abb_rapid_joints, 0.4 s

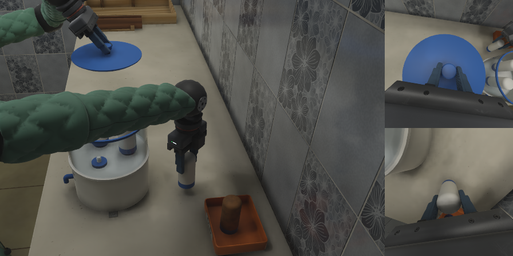R joints -60 146 51 85 -63 72 -91, 896 -252 107, 1 0 -100, 77 64 1, 47. L joints 89 40 -60 120 -110 100 60, 724 98 309, 57 -12 -81, -22 -98 0, 33. Torso joints 480. Base. Camera 701 -983 769, 22 78 -58, 97 -25 3
T_ROB_R: MoveAbsJ [-60.2,145.7,50.6,85.3,-63.3,71.7,-91.2], vmax, fine, tool0;
T_ROB_R: g_MoveTo 46.8;
T_ROB_L: MoveAbsJ [88.6,39.7,-59.5,120.4,-110.1,100.5,59.8], vmax, fine, tool0;
T_ROB_L: g_MoveTo 32.6;
Set_torso [480.1];
Set_base [0.0,0.0,0.0];

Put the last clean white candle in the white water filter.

T_ROB_R: MoveAbsJ [-55.2,144.8,54.0,85.0,-61.2,79.3,-105.7], vmax, fine, tool0;
T_ROB_R: g_MoveTo 36.8;
T_ROB_L: MoveAbsJ [88.6,39.7,-59.5,120.4,-110.2,100.4,59.8], vmax, fine, tool0;
T_ROB_L: g_MoveTo 0.5;
Set_torso [481.1];
